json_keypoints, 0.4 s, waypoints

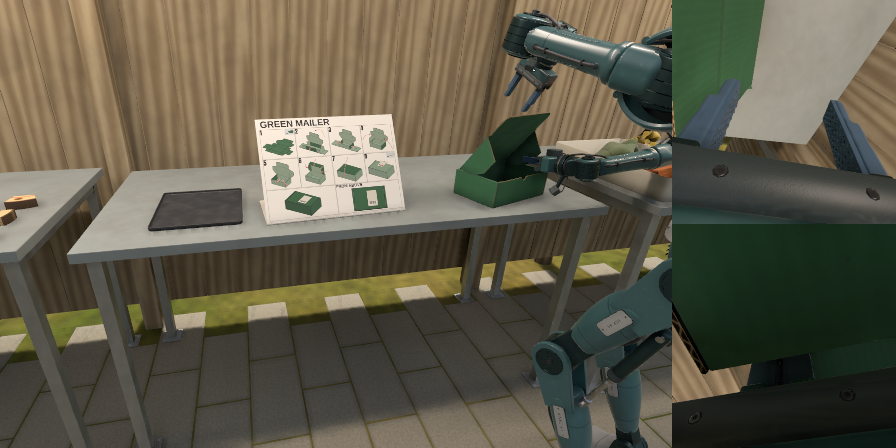R 526 -132 109, 99 -7 -11, 7 100 5, 2. L 547 -45 307, 47 1 -88, 88 0 47, 70. Base. Camera -286 1120 475, 78 -47 -42, -51 -86 1
{"right": {"points": [406.6, -123.4, 122.4, 524.8, -142.7, 108.6, 526.4, -120.6, 109.8]}, "left": {"points": [490.7, -46.1, 412.9, 587.1, -45.4, 328.4, 507.5, -45.6, 285.8]}, "base": [0.0, 0.0, 0.000]}

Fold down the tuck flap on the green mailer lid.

{"right": {"points": [406.7, -123.0, 121.9, 525.0, -141.6, 108.5, 526.5, -121.7, 109.6]}, "left": {"points": [490.9, -48.5, 412.3, 587.4, -47.2, 327.8, 507.8, -47.4, 285.2]}}
